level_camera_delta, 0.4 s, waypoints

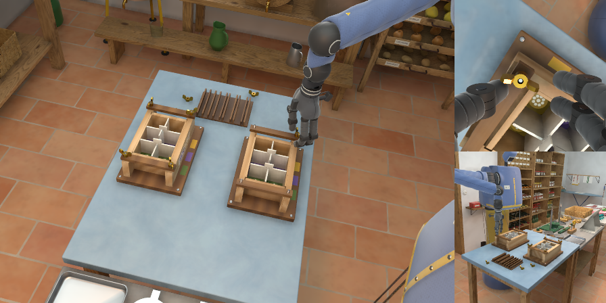R 316 997 970, 0 100 0, 31 0 -95, 45, tips 0 -35 177, 15 33 178, -15 34 178. Base. Camera 1108, 7 75 66, 100 -9 0

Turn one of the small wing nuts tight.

R537502492500488500501t500500500i500500500m500500500 B500500500
